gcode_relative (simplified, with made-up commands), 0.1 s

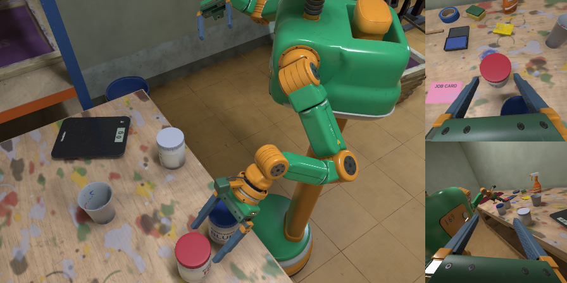R 303 -79 272, -20 97 -14, 89 12 -44, 80. L 226 494 105, 49 45 -75, 67 -75 -2, 80. Camera 160 806 791, 11 -65 -75, -99 -17 0

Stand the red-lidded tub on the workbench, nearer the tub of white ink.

T2 G91 G1 X4.0 Y3.2 Z-2.1
